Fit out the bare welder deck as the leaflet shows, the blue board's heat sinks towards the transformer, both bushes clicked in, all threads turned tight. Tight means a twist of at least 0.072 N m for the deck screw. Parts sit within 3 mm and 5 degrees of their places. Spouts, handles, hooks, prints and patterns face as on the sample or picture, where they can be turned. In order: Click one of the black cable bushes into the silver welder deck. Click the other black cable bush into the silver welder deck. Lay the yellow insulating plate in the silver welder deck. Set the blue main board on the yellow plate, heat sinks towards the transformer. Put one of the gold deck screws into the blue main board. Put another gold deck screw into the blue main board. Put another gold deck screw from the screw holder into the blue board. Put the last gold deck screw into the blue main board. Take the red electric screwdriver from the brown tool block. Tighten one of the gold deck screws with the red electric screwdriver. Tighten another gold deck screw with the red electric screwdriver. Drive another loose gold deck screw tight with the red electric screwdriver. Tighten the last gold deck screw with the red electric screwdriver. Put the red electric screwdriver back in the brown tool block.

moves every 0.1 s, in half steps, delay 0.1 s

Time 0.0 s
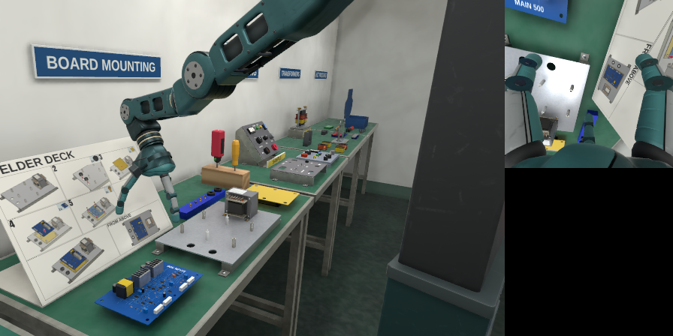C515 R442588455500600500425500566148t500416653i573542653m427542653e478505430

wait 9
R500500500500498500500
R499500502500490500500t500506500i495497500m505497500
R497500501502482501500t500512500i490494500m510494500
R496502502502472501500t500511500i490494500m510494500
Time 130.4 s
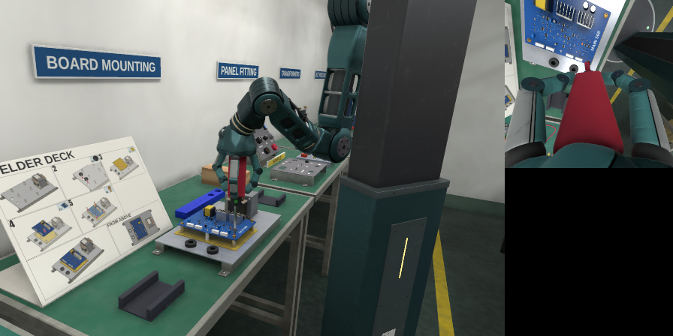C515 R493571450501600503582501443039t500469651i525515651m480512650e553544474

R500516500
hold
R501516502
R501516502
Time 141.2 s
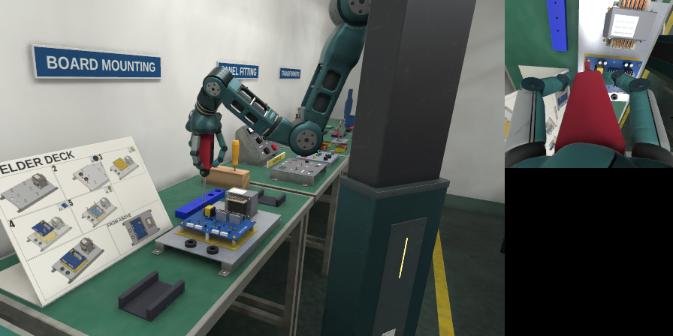C515 R468567492502600503564501424039t500469651i525515651m480511650e536542478

hold
R502506499
R502514499
R502518499
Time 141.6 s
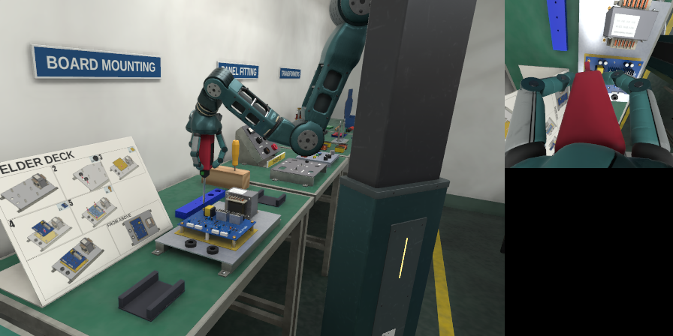C515 R468568492502600503564501424039t500469651i525515651m480511650e537542478

R502518499
R502516499
R500514500
R500516500
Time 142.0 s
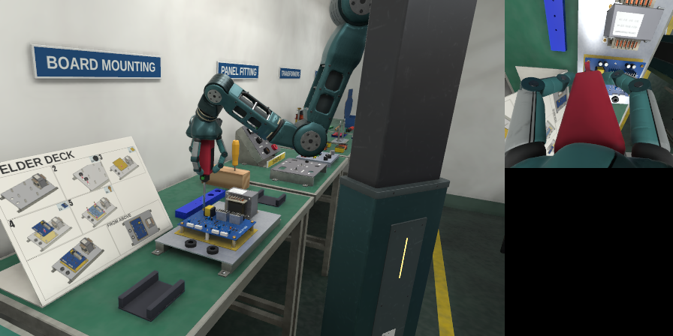C515 R468571492501600503565502424039t500469651i525515651m480511650e538542478

R501518502
hold
R501518502
hold
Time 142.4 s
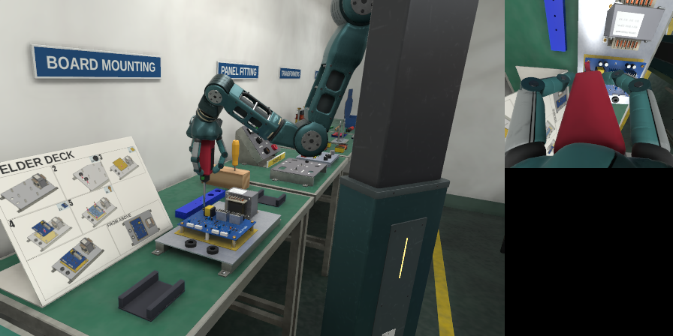C515 R469571492501600503565502424039t500469651i525515651m480511650e538542478

R501518502
hold
R501518502
hold
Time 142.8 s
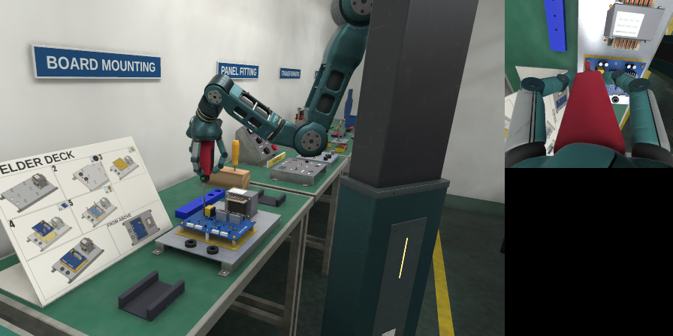C515 R468572492501600503565502424039t500469651i525515651m480511650e538542478

R501518502
hold
hold
R501518502
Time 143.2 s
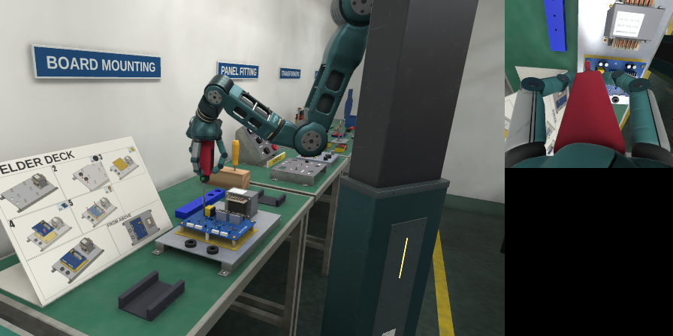C515 R468572492501600503565502424039t500469651i525515651m480511650e538542478

hold
hold
hold
hold
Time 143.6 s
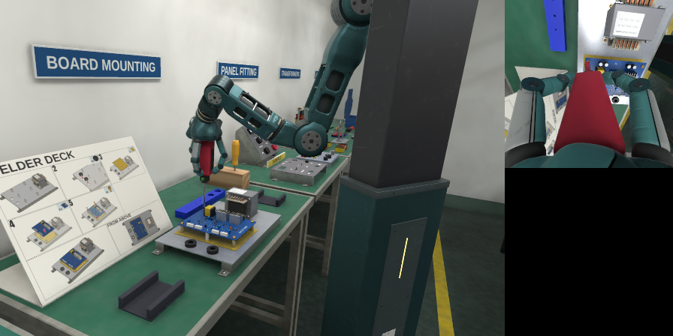C515 R468572492501600503565502424039t500469651i525515651m480511650e538542478

hold
hold
R501516502
hold
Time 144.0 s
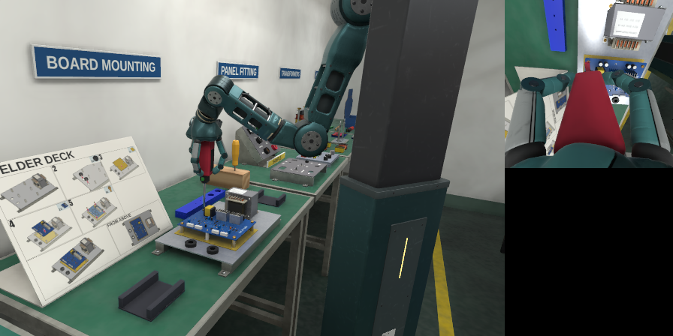C515 R468572492501600503565502424039t500469651i525515651m480511650e539542478

R501516502
hold
hold
hold
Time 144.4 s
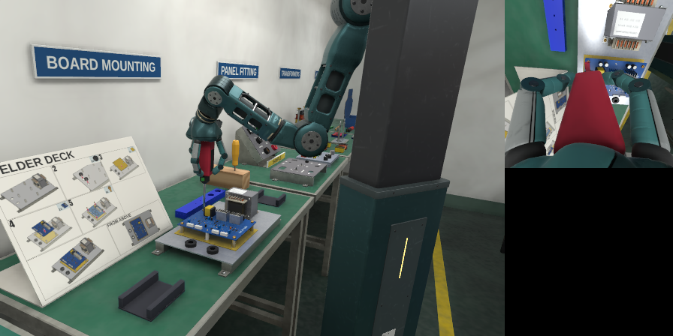C515 R469572492502600503565502424039t500469651i525515651m480511650e539542478

R501514502
hold
hold
hold
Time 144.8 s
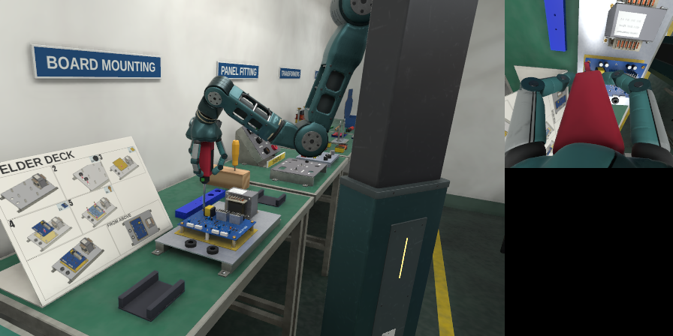C515 R468573492501600504566502425039t500469651i525515651m480511650e539542478

hold
hold
R502506501500502500500
R502498501499500498500
R501494502500500500500
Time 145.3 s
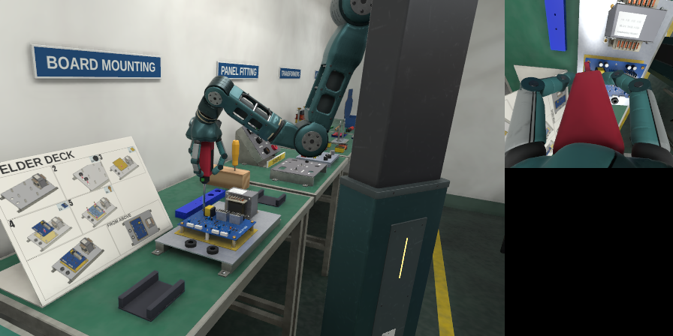C515 R468572492501600504566502425039t500469651i525515651m480511650e539542479

R501490502500498500500
R502484501
R502478501501498502500
R502474499501496502500
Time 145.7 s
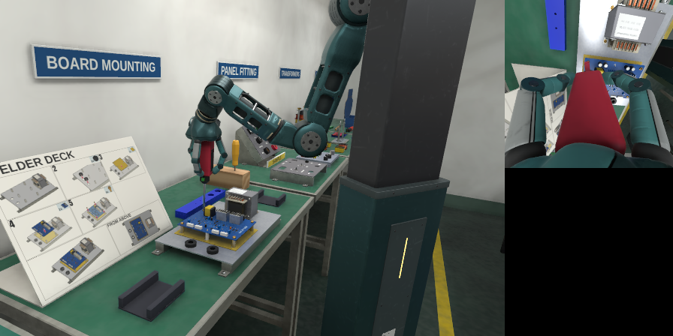C515 R468571492502600503568501427039t500469651i525515651m480511650e539542479

R501474502500496500500
R500476521
R498480544499502498500
R499482575500506500500
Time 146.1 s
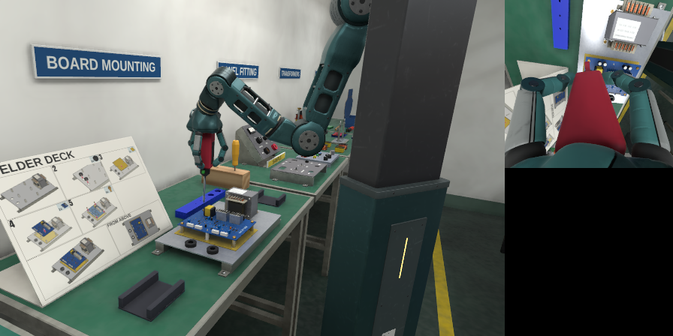C515 R469566494501600503570502428039t500469651i525515651m480511650e537542479

R500484600500508500500
R502488612500508500500
R500490615500508500500
R500490615502508501500
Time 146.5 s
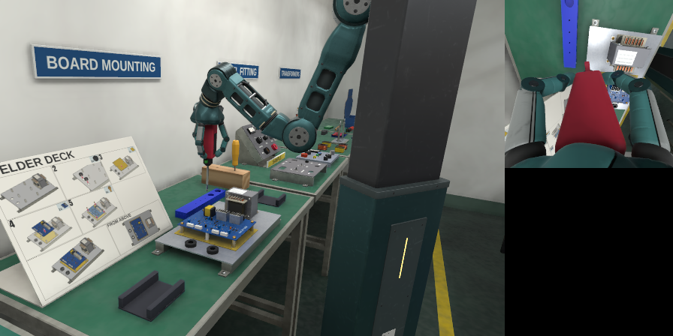C515 R469564513502600503566501425039t500469651i525515651m480511650e534541485

R500492613502508501500
R500494613502508499500
R500492613502508499500
R500492615502508501500
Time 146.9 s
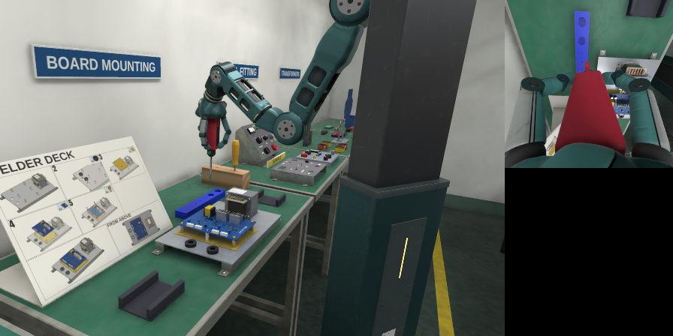C515 R468562537502600503561501421039t500469651i525515651m480511650e529538495

R500494613501508502500
R500494613501508502500
R500494613502508501500
R500494613502508501500
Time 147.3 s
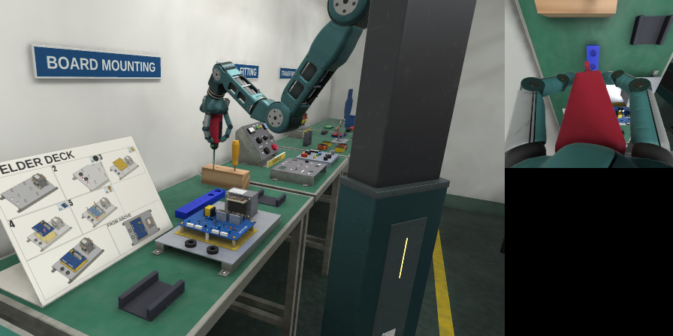C515 R468562562502600502557501418039t500469651i525515651m480511650e524532508

R500494613502508499500
R499496611502508499500
R498500605502508501500
R497502582
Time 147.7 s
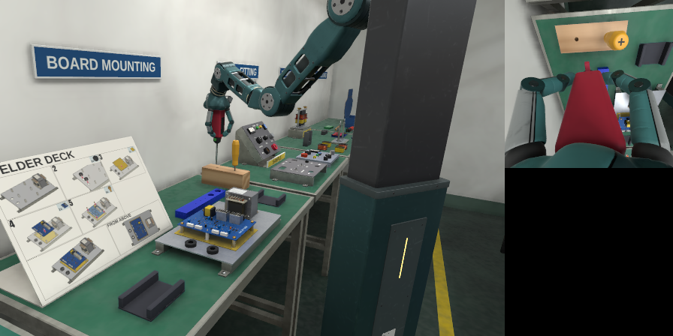C515 R468561586503600502552501414039t500469651i525515651m480511650e519521523

R497504555502504501500
R499502525
hold
hold
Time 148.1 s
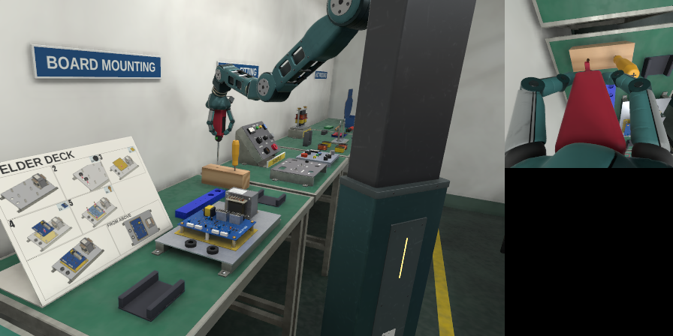C515 R468563599502600503549501413039t500469651i525515651m480511650e517513531

hold
hold
hold
R498516499499500498500
